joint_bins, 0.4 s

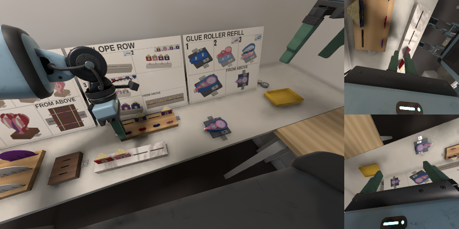R joints 22 125 29 103 127 -97 27, 418 -401 1102, 0 0 -100, 0 100 0, 110. L joints 144 27 -112 102 -53 80 -17, 435 98 898, -34 -7 -94, -93 -15 34, 17. Torso joints 329. Base. Camera 213 -17 1224, 62 -14 -77, -23 -97 0

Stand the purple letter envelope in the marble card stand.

128 128 128 128 128 128 128 255 112 78 137 50 133 145 114 40 128 128 128 128
